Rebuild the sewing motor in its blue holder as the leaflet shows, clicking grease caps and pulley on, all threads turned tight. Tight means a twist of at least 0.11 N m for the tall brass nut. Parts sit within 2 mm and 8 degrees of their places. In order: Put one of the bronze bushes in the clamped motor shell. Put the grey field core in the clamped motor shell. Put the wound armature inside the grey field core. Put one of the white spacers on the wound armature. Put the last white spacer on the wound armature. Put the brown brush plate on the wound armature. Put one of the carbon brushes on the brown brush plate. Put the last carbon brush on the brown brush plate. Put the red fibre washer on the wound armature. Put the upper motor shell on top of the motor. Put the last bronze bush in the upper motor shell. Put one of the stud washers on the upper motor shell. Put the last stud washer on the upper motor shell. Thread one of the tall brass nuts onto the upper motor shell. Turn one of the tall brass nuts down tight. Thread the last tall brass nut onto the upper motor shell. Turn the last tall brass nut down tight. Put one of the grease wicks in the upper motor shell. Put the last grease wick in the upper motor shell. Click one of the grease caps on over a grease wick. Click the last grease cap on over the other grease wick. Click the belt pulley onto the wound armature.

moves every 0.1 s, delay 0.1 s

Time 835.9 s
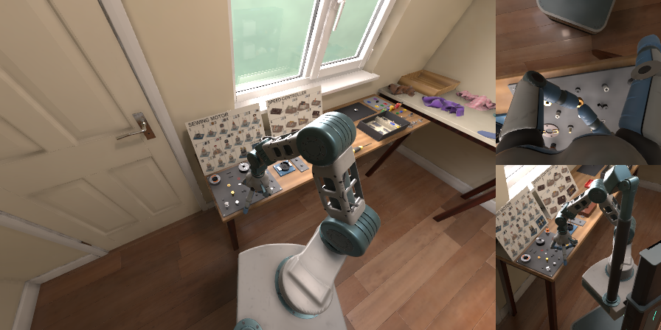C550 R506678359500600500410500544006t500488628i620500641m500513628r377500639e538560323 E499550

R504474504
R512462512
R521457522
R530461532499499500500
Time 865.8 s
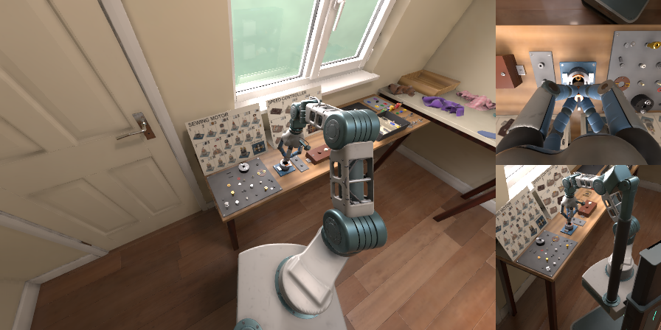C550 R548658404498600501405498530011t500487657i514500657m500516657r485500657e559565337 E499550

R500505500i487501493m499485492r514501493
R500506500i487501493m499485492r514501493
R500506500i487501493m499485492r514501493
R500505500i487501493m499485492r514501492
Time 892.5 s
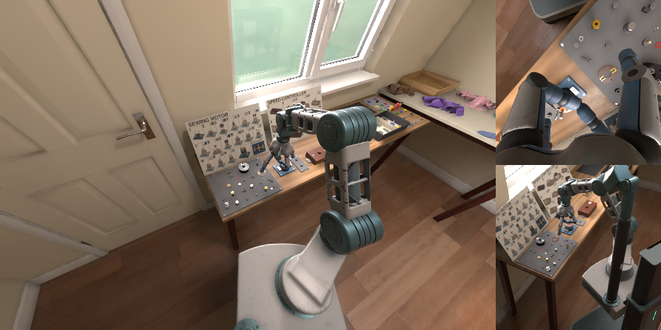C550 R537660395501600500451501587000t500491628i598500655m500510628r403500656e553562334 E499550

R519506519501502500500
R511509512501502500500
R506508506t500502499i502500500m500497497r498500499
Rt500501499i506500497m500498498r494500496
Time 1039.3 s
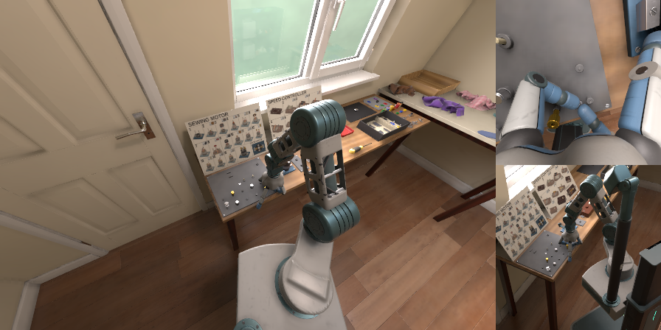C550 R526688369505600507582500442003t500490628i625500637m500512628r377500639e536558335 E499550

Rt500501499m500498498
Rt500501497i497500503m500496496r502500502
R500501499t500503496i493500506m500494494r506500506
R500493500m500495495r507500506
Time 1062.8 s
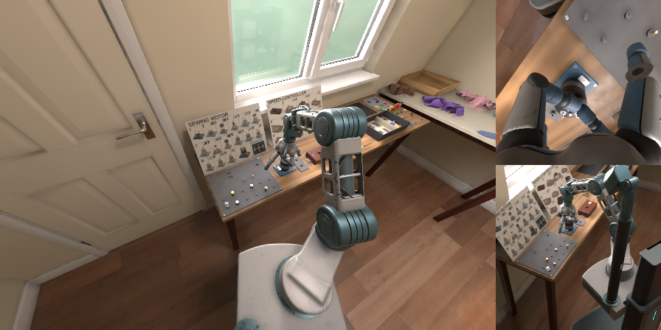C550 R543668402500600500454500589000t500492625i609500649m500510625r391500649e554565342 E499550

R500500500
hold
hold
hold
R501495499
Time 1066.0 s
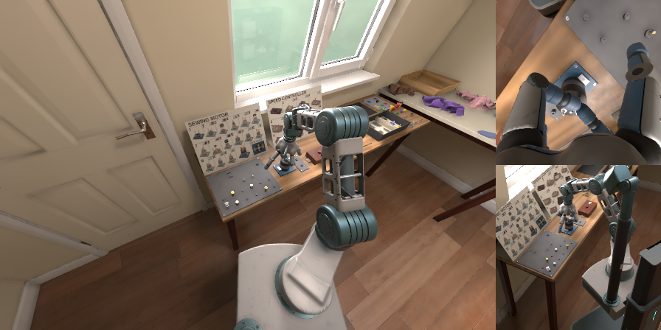C550 R543666401500600500454500589000t500492626i609500649m500509626r391500649e554564340 E499550

hold
hold
hold
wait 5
R500502499
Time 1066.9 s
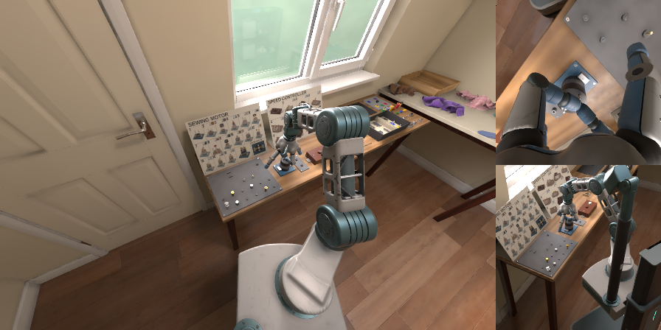C550 R543665401500600500454500589000t500492626i609500649m500509626r391500649e554564340 E499550

R499504499
R499505499
R500505499
R500503500
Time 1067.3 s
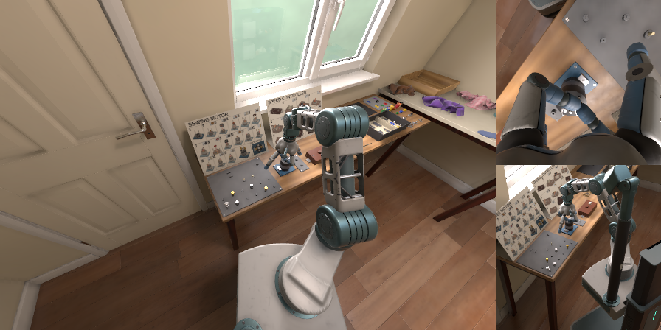C550 R543667401500600500454500589000t500492626i609500649m500509626r391500649e554564340 E499550

hold
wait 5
R500501499
hold
R500502500
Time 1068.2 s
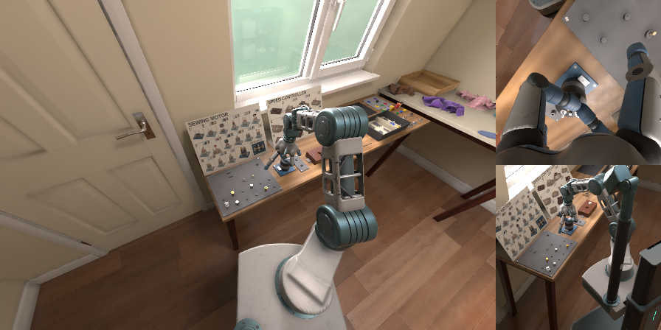C550 R543668401500600500454500589000t500492626i609500649m500509626r391500649e554564340 E499550

hold
R500502500
hold
R500502499
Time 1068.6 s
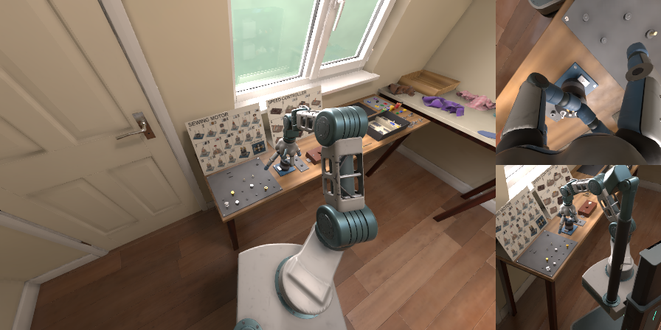C550 R543668401500600501454499589000t500492626i609500649m500509626r391500649e554565341 E499550

R500502499
R501503499
R501503500
R501503500
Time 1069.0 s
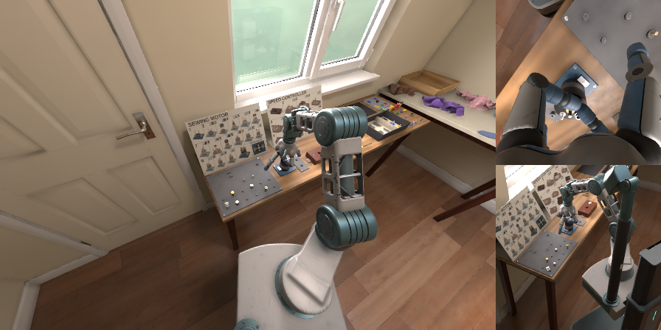C550 R543669401500600500454500589000t500492626i609500649m500509626r391500649e554565341 E499550

R500503500
R500503499
R500503499
hold
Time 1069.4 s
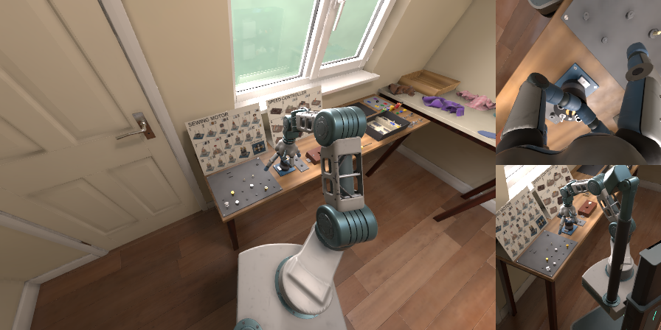C550 R543670401500600500454500589000t500492626i609500649m500509626r391500649e554565341 E499550

R500502500t500501499i498500502m500497498r502500502
R500502500i496500503m500496498r504500503
Ri493500504m500496497r506500504
Ri495500503r506500503
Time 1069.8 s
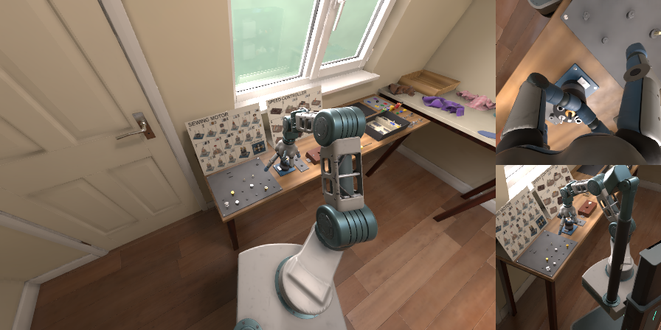C550 R543671401500600500454500589000t500492626i607500651m500509626r393500651e554566342 E499550

Rt500502498i495500502r505500503
Ri496500502r505500502
Rt500501500i499500501m500498499r501500500
Rt500500501i502500499m500500501r497500499
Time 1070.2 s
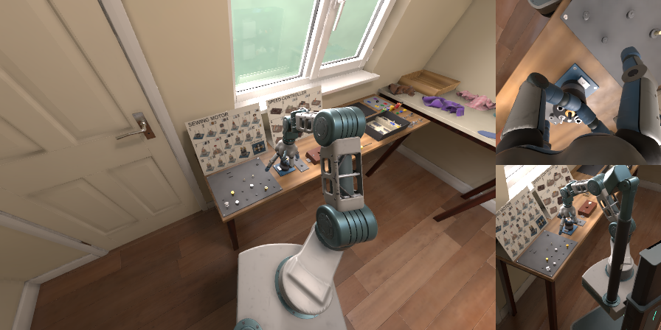C550 R543671401500600500454500589000t500492626i601500654m500509626r399500654e554566342 E499550

Rt500498500m500502500
Rt500495500i502500499m500505500r498500499
Rt500492500i507500496m500507500r494500496
Rt500494501i514500491m500508502r489500493
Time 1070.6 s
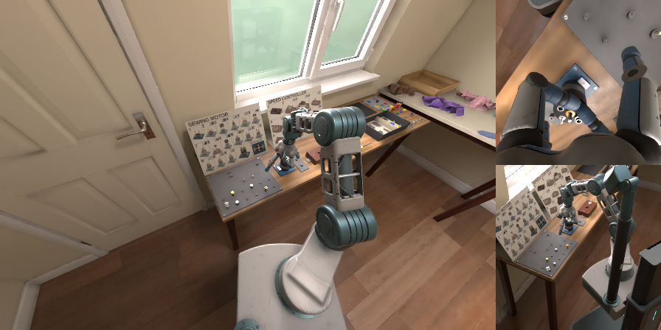C550 R543671401500600500454500589002t500490626i602500653m500510625r396500653e554566342 E499550

R500500500i514500490m500504502r486500490
Ri513500490r488500491
Rt500499501i509500493r490500492
Ri506500495
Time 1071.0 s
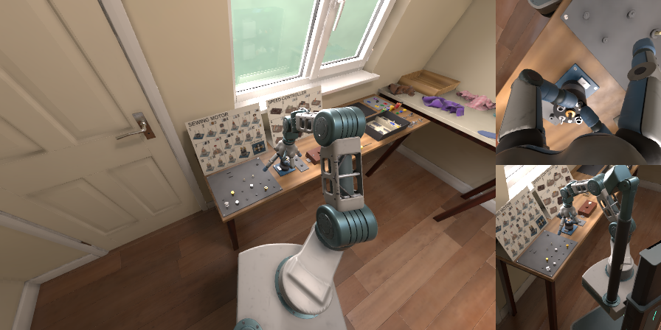C550 R543671401500600500454500589014t500484627i617500644m500517627r383500644e554566342 E499550

Rt500499501i504500497r496500496
Rm500499501
hold
Rt500499501
Rt500499502
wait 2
R498490497500499500500m500501501
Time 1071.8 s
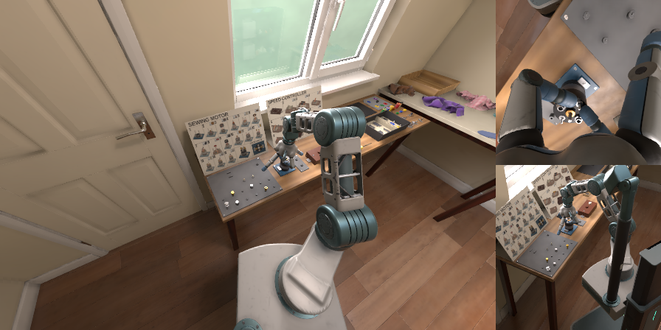C550 R543671401500600500454500589013t500484627i624500638m500516627r376500639e554565342 E499550

R495479492500498500500
R485477478500494500500t500500499
R474483464499489500500
R467491455500486500500m500500499
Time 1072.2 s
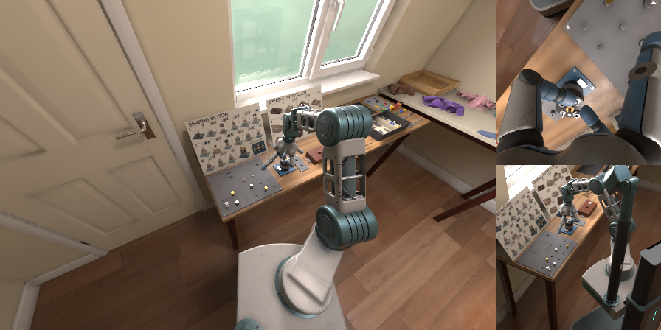C550 R538664394500600500448500586014t500483628i624500638m500516628r376500639e552559333 E499550

R466498452500486500500
R468503453499486500500
R470507458499487500500
R475511466499490500500
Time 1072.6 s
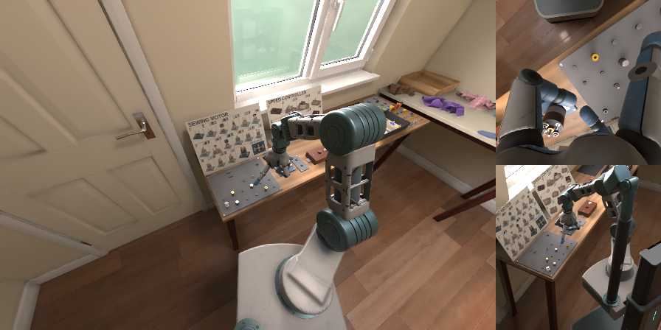C550 R526663377500600501434499575014t500483627i624500638m500516627r376500639e550554324 E499550

R482514475499493500500
R490515485499496500500
R495513492499498500500
R498508497
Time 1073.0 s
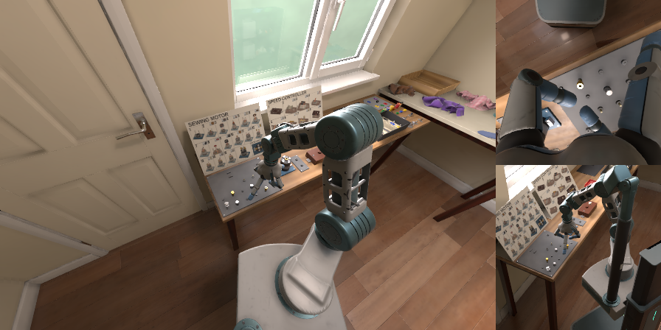C550 R518669365501600500425500567014t500483627i624500638m500516627r376500639e545554322 E499550

hold
hold
hold
hold
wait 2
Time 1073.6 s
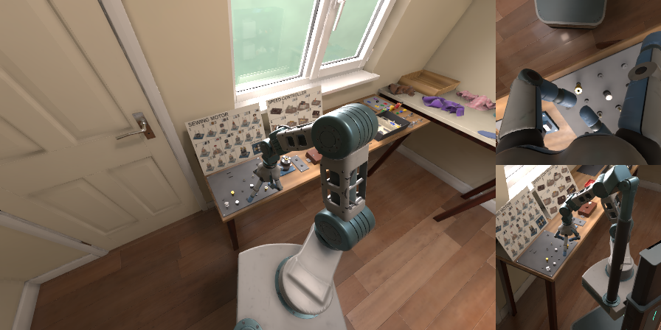C550 R518670365500600500425500566014t500483627i624500638m500516627r376500639e545554322 E499550

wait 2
R500508501t500498500m500502500
R500516501
R500520501500499500500
R500520500e496511509
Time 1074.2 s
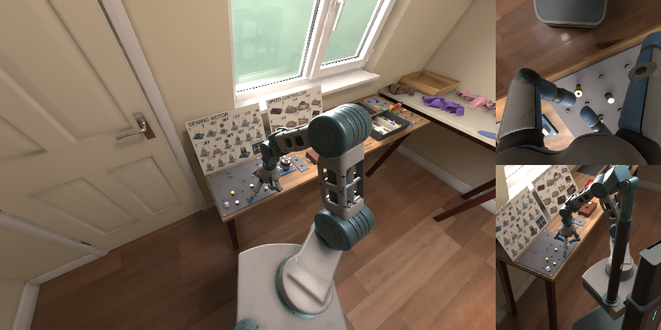C550 R518675365501600500425501566017t500482627i624500638m500518627r376500639e544555324 E499550

R500516500e498510506
R500510500e498505504
R499505500e498501502
Re499500501
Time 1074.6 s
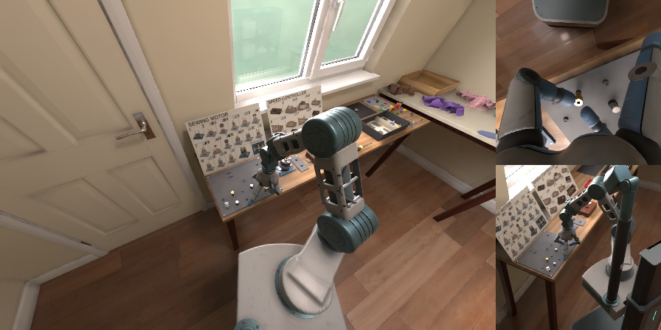C550 R518681365501600500425501566018t500481627i624500638m500518627r376500639e542559328 E499550

hold
hold
Rt500505500m500495500
hold
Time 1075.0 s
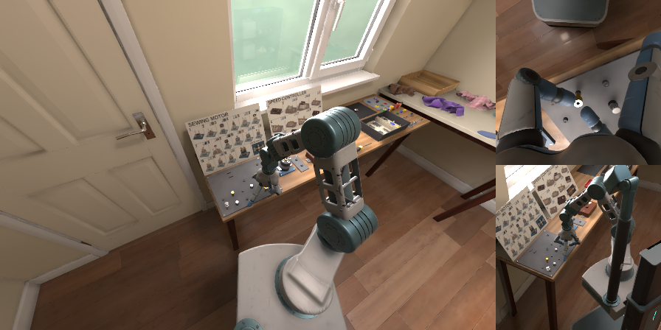C550 R518681365500600500425501566017t500482627i624500638m500518627r376500639e542559328 E499550

Rt500505500m500495500
Rt500505500m500495500
Rt500505500m500495500
Rt500500499m500499500
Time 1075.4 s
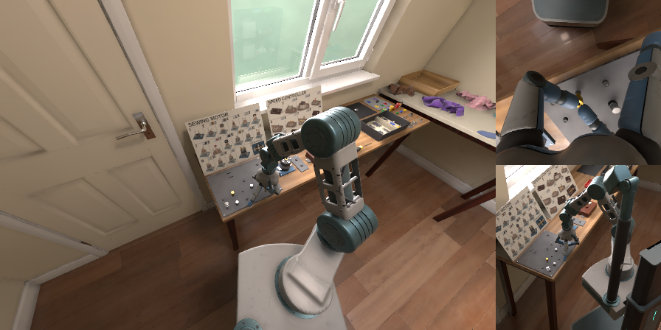C550 R518681365500600500425500566005t500488628i624500638m500513628r376500639e542559328 E499550

Rt500501497i499500501m500497496r501500501
Ri497500503r503500502
R500499500t500503498i496500504m500496496r504500504
R500492500i495500504r506500505
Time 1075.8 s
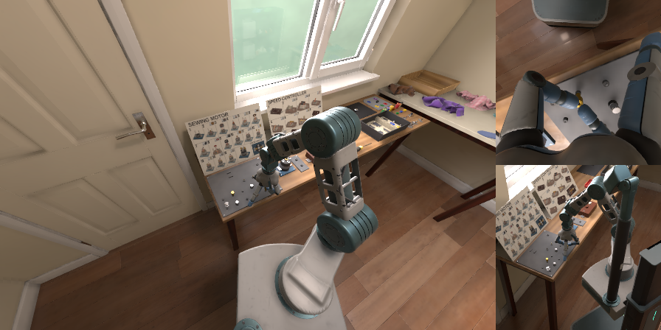C550 R518681365500600500425500566006t500488627i622500640m500512627r378500640e542559328 E499550

R500485500i495500504m500495496r507500505
R501484499t500504497i495500504r506500505
R500488500i493500505m500494496r507500505
R500494500500500500500i493500505m500493495r507500505
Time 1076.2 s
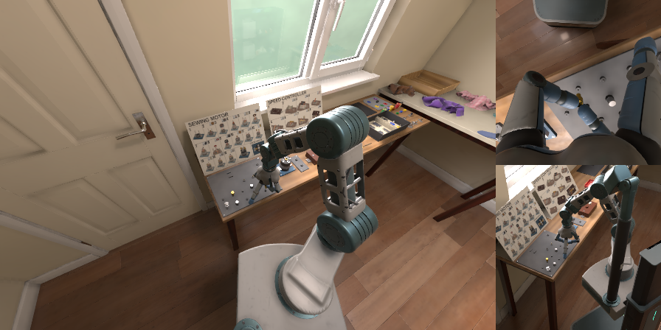C550 R518675365500600500425500566005t500488627i616500645m500512627r385500646e544557325 E499550

Ri493500505m500493494r505500503
Rt500505496i493500505m500492493r505500503
Ri493500504r505500503
Rm500492492r507500504
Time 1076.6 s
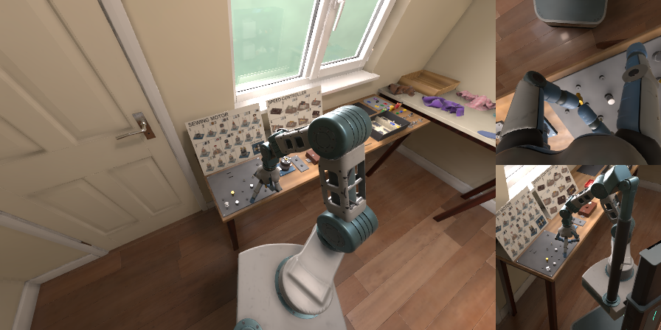C550 R518675365500600500425500566005t500488628i608500651m500512628r392500650e544556324 E499550

hold
Ri495500502r505500503
Ri494500503r504500502
R500498500
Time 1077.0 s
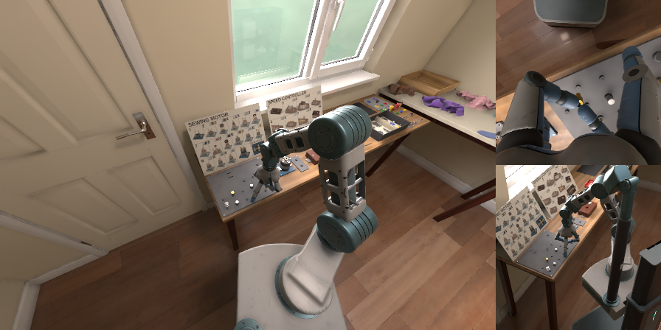C550 R518675365500600500425500566005t500488628i601500654m500512628r399500655e544556324 E499550

R502489502500498500500
R504479505500493500500i498500501r502500501
R509473511500483501500
R514473517500474501500
